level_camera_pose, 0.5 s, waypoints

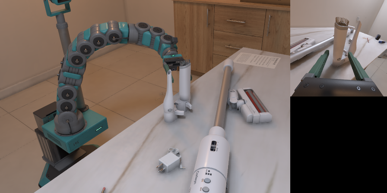R 98 516 1016, 18 26 -95, -98 -5 -20, 64. Camera 627, -4 50 86, 100 9 0
R525629504518526405402495480064

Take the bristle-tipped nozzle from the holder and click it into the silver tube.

R529636505486509401401500514072
